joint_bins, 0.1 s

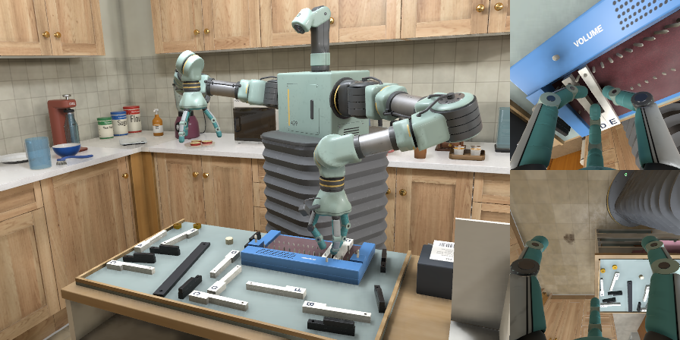R joints 101 56 -78 126 -119 129 116, 375 -252 277, 0 0 -100, 0 100 0, 142, tips 0 -82 147, 71 41 147, -71 41 147. L joints 86 78 -108 131 -130 87 -30, 318 364 56, -1 -2 -100, 51 -86 1, 26, tips 0 21 147, 18 -11 147, -18 -10 146. Torso joints 428. Base. Camera 1037 1127 505, -53 -81 -23, -83 56 -4

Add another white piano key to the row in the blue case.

128 128 128 128 128 128 128 255 128 128 128 128 128 128 128 128 128 134 128 131 127 132 134 119 54 128 129 128 129 128 128 128 128 128 128 128 128 128
